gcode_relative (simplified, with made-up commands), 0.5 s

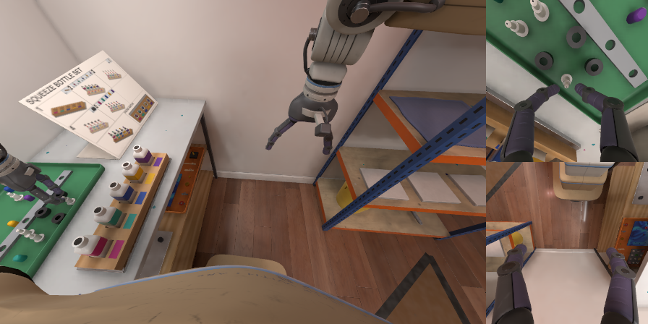R 397 -100 1067, 0 0 -100, 0 100 0, 126, tips 0 -74 146, 0 74 147. L 265 622 901, 0 0 -100, 65 76 0, 24, tips 0 21 146, 0 -20 146. Base. Camera 95 11 1376, 61 7 -79, 11 -99 0

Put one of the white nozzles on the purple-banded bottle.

T2 G91 G1 X0.3 Y0.2 Z-28.0 A0.0 B0.0 C0.0 S11.9
T2 M100 (thumb) 0.0 -6.9 -0.5
T2 M100 (index) 0.0 7.1 0.0
